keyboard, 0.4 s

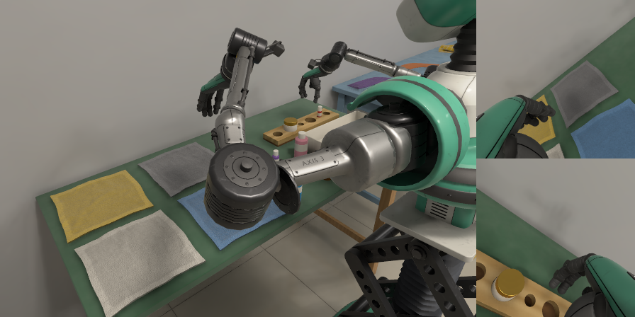R 264 523 1289, -1 100 1, -54 -1 84, 50, tips 15 14 125, 23 79 126, 7 79 125, -10 40 66, -21 39 59. L -42 363 781, 0 100 0, 62 0 -79, 96, tips 15 12 123, 21 -106 124, 4 -106 125, -13 -107 122, -28 -104 102. Base. Camera 694, -2 53 85, 100 4 0

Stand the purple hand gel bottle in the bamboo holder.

R> a42 f1 s70 q3
